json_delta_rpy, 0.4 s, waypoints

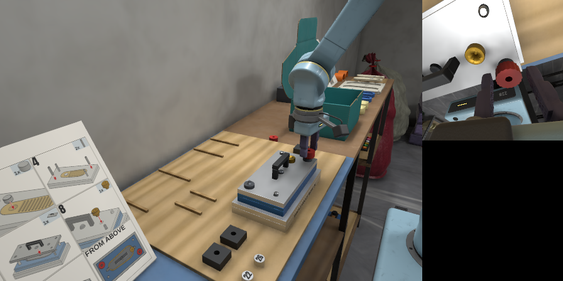R 384 -89 106, -1 0 -100, -18 -98 0, 41. Camera 194 570 432, 54 -74 -40, -82 -57 -5

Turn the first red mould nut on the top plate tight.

{"arm": {"position": {"x": -16.5, "y": -4.3, "z": 0.1}, "rotation": {"roll": 0.4, "pitch": 0.0, "yaw": 51.6}}}
